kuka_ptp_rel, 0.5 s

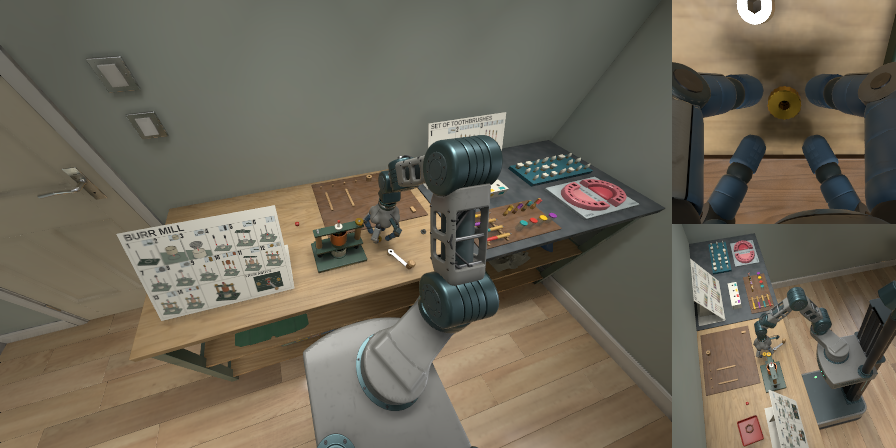R joints 64 -62 26 114 0 39 -48, 489 -163 863, 0 0 -100, 70 71 0, 49, tips 0 -34 158, 34 0 158, 0 35 158, -34 0 158. Torso joints 593. Base. Head -15 50. Camera 14 143 1561, 62 -17 -76, -26 -97 0

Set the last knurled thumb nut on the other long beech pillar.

PTP_REL {A1 -0.27, A2 0.29, A3 3.06, A4 0.45, A5 0.01, A6 -3.51, A7 -0.04}
GRIP(20.9)
SET_thumb({thumb_x 0.0, thumb_y 9.8, thumb_z -4.3})
SET_index({index_x -14.9, index_y 0.0, index_z -6.6})
SET_middle({middle_x 0.0, middle_y -14.9, middle_z -6.6})
SET_ring({ring_x 14.6, ring_y 0.0, ring_z -6.6})
